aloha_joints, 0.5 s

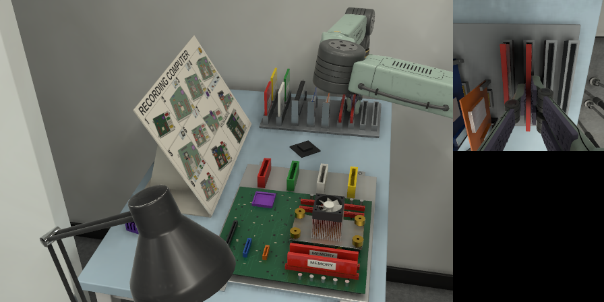R joints 2 98 95 97 83 84 -9, 558 -411 45, -1 0 -100, -100 -1 1, 6. Torso joints 621. Base. Camera 509 1024 809, 24 -81 -54, -97 -25 -5
[0.044, 1.705, 1.660, 1.697, 1.441, 1.462, -0.162, 0.05, 0.621, 0.000, 0.000, 0.000]

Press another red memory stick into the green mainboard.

[0.010, 1.750, 1.607, 1.721, 1.394, 1.503, -0.197, 0.00, 0.621, 0.000, 0.000, 0.000]
